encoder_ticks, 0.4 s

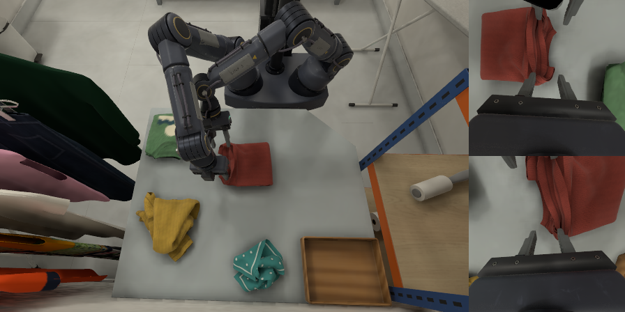R joints 17 38 23 78 -24 68 -165, 546 -226 44, 0 21 -98, 8 97 21, 43. L joints -62 66 -3 63 -36 71 72, 421 -226 45, 40 20 -89, 1 -98 -22, 45. Torso joints 385. Base. Camera 830 -150 817, -42 -3 -91, -3 100 -2
2240,2481,2308,2936,1781,2821,173,43,1338,2798,2011,2770,1641,2859,2873,45,385,0,0,2048

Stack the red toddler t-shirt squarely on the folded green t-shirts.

2232,2471,2287,2926,1748,2838,182,40,1338,2810,2022,2734,1654,2842,2881,40,385,0,0,2048
